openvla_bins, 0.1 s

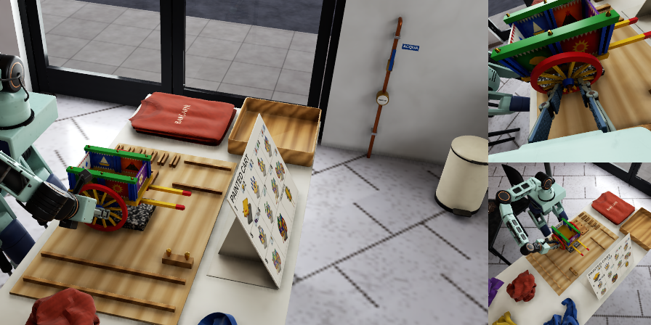R -395 132 1471, 11 17 98, 97 18 -14, 40. Base. Camera 1070, 7 -82 -57

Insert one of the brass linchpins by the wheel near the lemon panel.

128 128 126 128 128 128 73 128 128 128
